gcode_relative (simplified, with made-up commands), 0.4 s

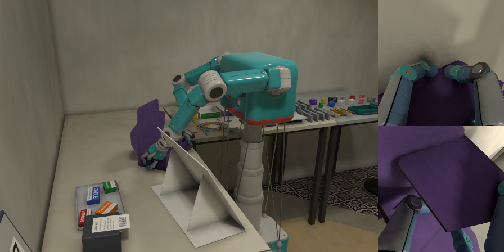R 432 -48 861, 54 64 -55, 35 42 84, 0, tips 0 -7 122, 98 0 107, 0 4 122, -88 0 113. L 593 96 842, 44 -43 -79, 89 14 43, 23, tips 0 15 120, 16 0 123, 0 -21 122, -18 0 123. Base. Camera 837 1508 1538, -28 -90 -34, -95 31 -1

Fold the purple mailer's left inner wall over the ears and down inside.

T2 G91 G1 X0.0 Y0.0 Z0.0 A0.0 B0.0 C0.0 S26.8
T2 M100 (middle) 0.0 -3.7 1.3
T2 M100 (ring) -9.1 0.0 -1.4
